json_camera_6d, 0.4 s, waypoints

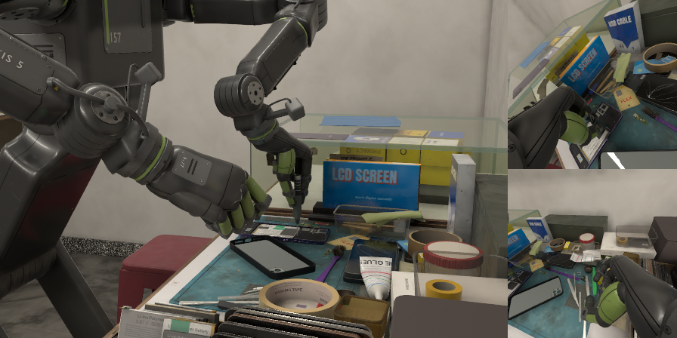R -29 63 728, 20 62 76, 95 5 -30, 16, tips 17 25 107, 17 69 108, 6 44 74, -10 40 66, -21 39 59. L 77 52 1018, 9 98 18, -69 19 -70, 2, tips 17 -34 124, 16 -56 126, 6 -45 62, -10 -44 55, -20 -38 54. Base. Camera 349, -1 -98 -21
{"right": {"position": [-0.029, 0.063, 0.728], "rotation": [0.222, -0.785, 0.578, 0.954, 0.052, -0.297], "gripper": 0.016, "thumb": [0.017, 0.025, 0.107], "index": [0.017, 0.069, 0.108], "middle": [0.006, 0.044, 0.074], "ring": [-0.010, 0.040, 0.066], "little": [-0.021, 0.039, 0.059]}, "left": {"position": [0.077, 0.052, 1.018], "rotation": [0.717, 0.058, -0.694, -0.691, 0.191, -0.698], "gripper": 0.002, "thumb": [0.017, -0.034, 0.124], "index": [0.016, -0.056, 0.126], "middle": [0.006, -0.045, 0.062], "ring": [-0.010, -0.044, 0.055], "little": [-0.020, -0.038, 0.054]}, "base": [0.000, 0.000, 0.000]}

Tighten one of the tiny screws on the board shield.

{"right": {"position": [-0.029, 0.063, 0.728], "rotation": [0.222, -0.786, 0.578, 0.954, 0.052, -0.297], "gripper": 0.016, "thumb": [0.017, 0.025, 0.107], "index": [0.017, 0.069, 0.108], "middle": [0.006, 0.044, 0.073], "ring": [-0.010, 0.040, 0.066], "little": [-0.021, 0.040, 0.059]}, "left": {"position": [0.078, 0.054, 1.019], "rotation": [0.471, 0.106, -0.876, -0.879, 0.137, -0.456], "gripper": 0.000, "thumb": [0.018, -0.052, 0.118], "index": [0.020, -0.036, 0.118], "middle": [0.006, -0.045, 0.062], "ring": [-0.010, -0.044, 0.055], "little": [-0.020, -0.038, 0.055]}, "base": [0.000, 0.000, 0.000]}
